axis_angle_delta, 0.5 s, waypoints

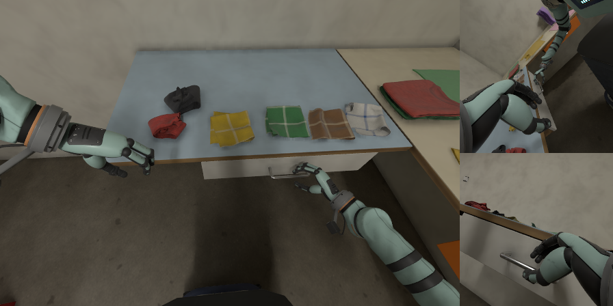R 478 -249 58, 50 59 -63, 77 4 64, 23, tips 13 22 104, 18 57 105, 4 57 105. L 410 145 265, 1 -14 -99, -9 99 -14, 30, tips 12 -18 104, 18 -60 105, 3 -60 106. Base. Head -5 38. Camera 225 -8 567, 57 -7 -82, -8 -100 2

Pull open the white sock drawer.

right position: 1.5 1.9 -2.0; gripper: 2.3; thumb: 0.0 0.0 0.0; index: 0.0 0.0 0.0; middle: 0.0 0.0 0.0
left position: 0.0 0.0 0.0; rotation: -0.97 -0.26 0.03 0.1; thumb: 0.0 0.0 0.0; index: 0.0 0.1 0.0; middle: 0.0 0.1 0.0
base: 0.0 0.0 0.0
